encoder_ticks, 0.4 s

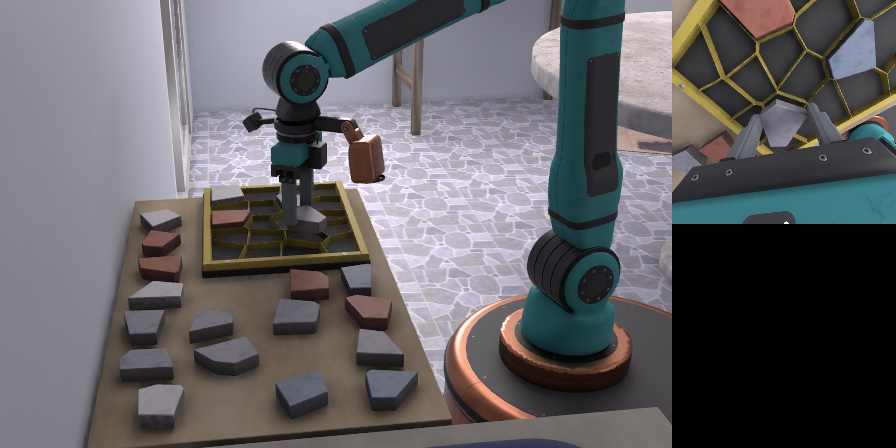R joints -21 -2 112 0 70 -140, 586 201 862, 0 0 -100, -33 -94 0, 63. Camera 549 1505 1423, -2 -91 -41, -100 2 -1
1808,2030,3320,2046,2839,460,63

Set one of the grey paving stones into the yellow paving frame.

1808,2036,3336,2046,2818,461,59
